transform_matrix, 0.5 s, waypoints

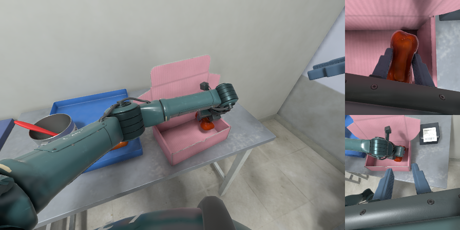R 494 -229 375, 43 63 -65, 82 -57 -1, 34. L 606 -7 82, 44 21 -87, 46 -89 2, 38. Base. Camera 110 19 530, 72 17 -68, 23 -97 0
right matrix: 0.376 0.818 0.435 0.494 0.524 -0.575 0.628 -0.229 0.764 -0.008 -0.645 0.375; gripper: 0.034
left matrix: 0.770 0.461 0.441 0.606 0.409 -0.887 0.214 -0.007 0.490 0.015 -0.872 0.082; gripper: 0.038
base: 0.000 0.000 0.000

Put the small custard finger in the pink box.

right matrix: 0.376 0.818 0.435 0.494 0.524 -0.575 0.628 -0.228 0.764 -0.008 -0.645 0.375
left matrix: 0.774 0.455 0.441 0.607 0.404 -0.890 0.211 -0.004 0.488 0.015 -0.872 0.033
